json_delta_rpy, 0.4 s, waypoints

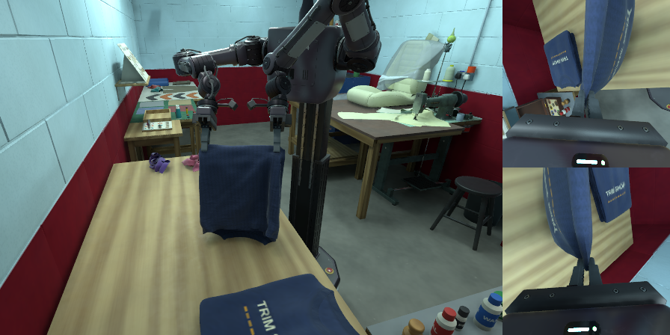R 539 -112 1138, 47 27 -84, 73 43 54, 8. L 424 89 1141, 48 28 -83, -72 -41 -55, 6. Base. Camera 1155 490 1463, -75 -51 -42, -56 83 0

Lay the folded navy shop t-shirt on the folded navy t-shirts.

{"right": {"position": {"x": -4.3, "y": 7.6, "z": 42.3}, "rotation": {"roll": 2.9, "pitch": -4.2, "yaw": -6.4}}, "left": {"position": {"x": 19.4, "y": 18.5, "z": 41.0}, "rotation": {"roll": 2.9, "pitch": -3.8, "yaw": -6.3}, "grip": 0.02}, "base": {"forward": 0.1, "left": 0.0, "turn_left": 0.0}}
